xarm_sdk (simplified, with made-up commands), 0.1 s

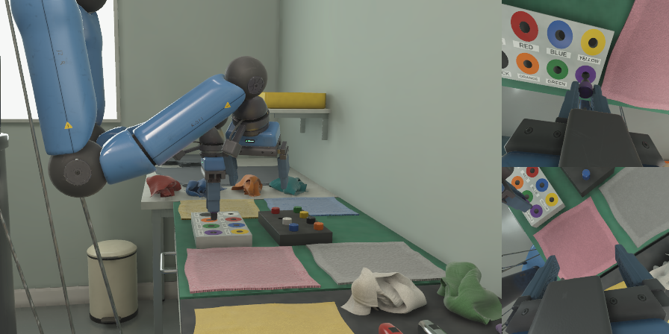R 445 -99 1003, 20 42 -88, 90 -43 0, 94. L 377 126 899, 0 0 -100, 1 -100 0, 23. Base. Camera 246 -1070 1181, 18 97 -15, 98 -18 1
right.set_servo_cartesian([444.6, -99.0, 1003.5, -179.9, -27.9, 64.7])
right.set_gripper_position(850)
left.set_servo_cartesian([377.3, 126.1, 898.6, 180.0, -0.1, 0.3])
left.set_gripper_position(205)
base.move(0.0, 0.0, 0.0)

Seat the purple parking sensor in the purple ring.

right.set_servo_cartesian([444.2, -99.1, 1003.5, -179.9, -28.0, 64.7])
left.set_servo_cartesian([376.7, 125.4, 892.3, 180.0, -0.2, 0.3])
left.set_gripper_position(0)
base.move(0.0, 0.1, 0.0)
